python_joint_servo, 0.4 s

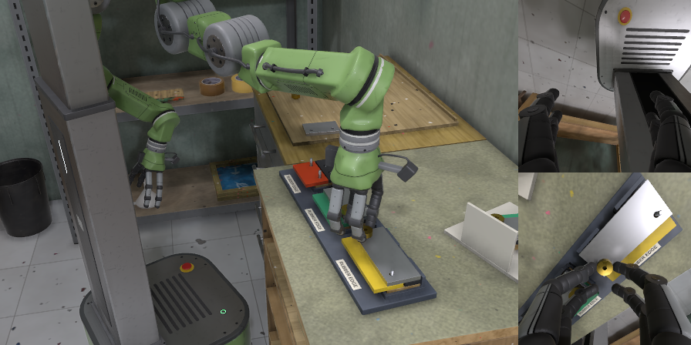R joints 84 13 63 24 137 124 -155, 130 -714 924, 0 0 -100, -89 -46 0, 21, tips 19 -18 147, 18 19 147, -18 18 146, -18 -18 146. L joints -6 -23 -8 78 157 86 -111, 59 188 552, -42 0 -91, 0 -100 0, 126, tips 18 74 147, 18 -74 147, -18 -74 147, -18 74 147. Torso joints 744. Base. Camera -379 -1274 1465, 44 74 -50, 84 -53 -5
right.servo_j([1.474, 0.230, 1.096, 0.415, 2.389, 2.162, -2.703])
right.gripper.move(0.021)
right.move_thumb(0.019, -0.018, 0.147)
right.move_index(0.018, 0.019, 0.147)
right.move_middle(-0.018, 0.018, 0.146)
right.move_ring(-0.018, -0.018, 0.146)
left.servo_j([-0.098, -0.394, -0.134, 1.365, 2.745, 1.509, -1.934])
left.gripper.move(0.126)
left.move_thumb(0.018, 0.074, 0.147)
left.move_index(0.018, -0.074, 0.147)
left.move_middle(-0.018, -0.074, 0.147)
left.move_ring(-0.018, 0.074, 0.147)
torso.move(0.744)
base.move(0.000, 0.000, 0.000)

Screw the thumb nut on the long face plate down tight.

right.servo_j([1.466, 0.229, 1.068, 0.461, 2.373, 2.189, -2.468])
right.move_thumb(0.019, -0.016, 0.146)
right.move_index(0.018, 0.018, 0.146)
right.move_middle(-0.018, 0.015, 0.146)
right.move_ring(-0.018, -0.014, 0.146)
